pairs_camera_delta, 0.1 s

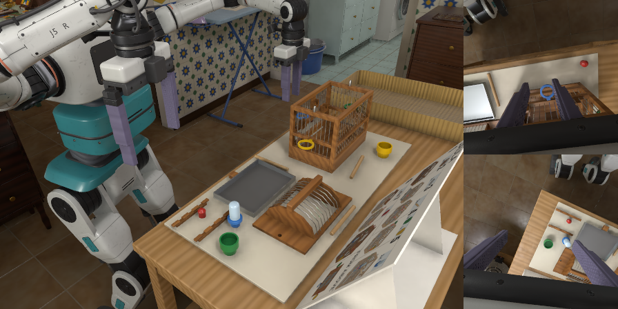R -148 -30 694, 5 83 55, 43 -52 74, 128. L 190 -194 1185, 6 83 56, 66 -45 60, 45. Base. Camera 670, -5 -83 -55

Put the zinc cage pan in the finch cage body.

R: position x=+0 y=+0 z=+0 | L: position x=-39 y=+33 z=-33 rotation rx=-0.3 ry=-0.6 rz=+0.2 | base forward=+0 left=+0 turn_left=+0.0
